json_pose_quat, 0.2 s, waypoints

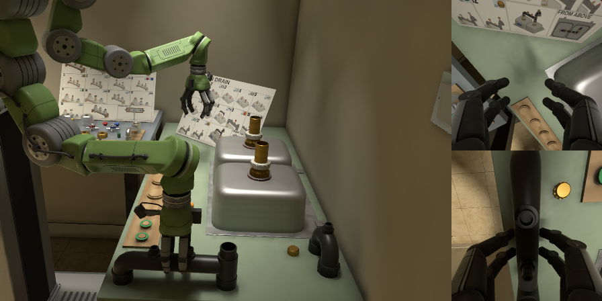R 431 -327 61, 0 0 -100, 3 100 0, 37, tips 19 -26 147, 18 27 148, -18 27 148, -18 -26 147. L 438 404 185, 0 0 -100, 83 -56 0, 58, tips 19 37 146, 18 -37 146, -18 -37 147, -18 37 147. Base. Camera 499 -1053 637, 4 92 -38, 100 -2 5
{"right": {"position": [0.431, -0.327, 0.061], "rotation": [0.002, 0.015, 1.000, -0.001], "gripper": 0.037, "thumb": [0.019, -0.026, 0.147], "index": [0.018, 0.027, 0.148], "middle": [-0.018, 0.027, 0.148], "ring": [-0.018, -0.026, 0.147]}, "left": {"position": [0.438, 0.404, 0.185], "rotation": [0.000, 0.883, 0.470, 0.001], "gripper": 0.058, "thumb": [0.019, 0.037, 0.146], "index": [0.018, -0.037, 0.146], "middle": [-0.018, -0.037, 0.147], "ring": [-0.018, 0.037, 0.147]}, "base": [0.000, 0.000, 0.000]}

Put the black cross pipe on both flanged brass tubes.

{"right": {"position": [0.431, -0.327, 0.060], "gripper": 0.020, "thumb": [0.019, -0.001, 0.135], "index": [0.018, -0.011, 0.129], "middle": [-0.018, -0.011, 0.129], "ring": [-0.018, 0.010, 0.129]}, "left": {"rotation": [0.001, 0.883, 0.470, 0.000], "middle": [-0.018, -0.038, 0.147]}}
